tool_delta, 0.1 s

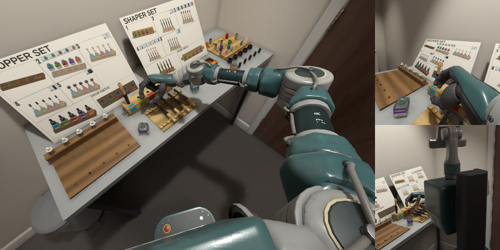R -161 435 414, -58 72 -38, -81 -45 37, 24, tips 15 27 124, 23 67 125, 6 67 125, -10 40 66, -21 39 60. Base. Camera 532, 0 83 55, 100 0 0

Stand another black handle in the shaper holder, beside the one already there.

R501493497513495486501t500500500i500500500m500499500r500500500l501500500 B500500500
